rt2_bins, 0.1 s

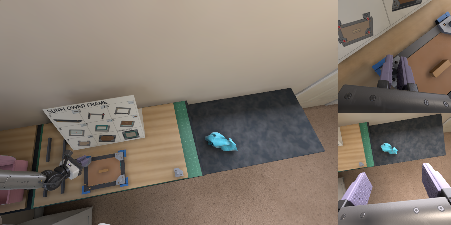R 277 -401 674, 52 12 -85, 34 -94 8, 94. L 203 468 69, 59 -27 -76, -42 -91 0, 12. Base. Head 10 68. Camera 216 10 933, 36 6 -93, 17 -99 0

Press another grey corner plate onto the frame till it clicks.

0 128 128 128 128 128 128 0 128 128 126 128 128 126 238 128 128 128 128 128
